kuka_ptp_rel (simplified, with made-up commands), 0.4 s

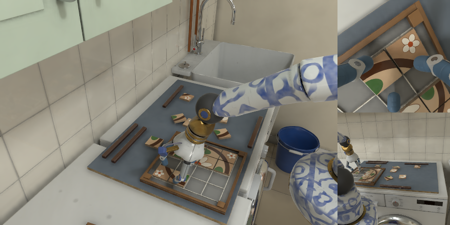R joints -69 44 -55 105 46 37 55, 543 220 59, 33 0 -94, 44 -88 16, 57, tips 0 -37 147, 31 18 147, -31 18 147. Torso joints 517. Base. Camera 307 768 651, 36 -75 -55, -90 -44 2

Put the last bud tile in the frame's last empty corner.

PTP_REL {A1 6.34, A2 -3.41, A3 -0.32, A4 -0.08, A5 -1.73, A6 1.43, A7 -5.57}
GRIP(57.6)
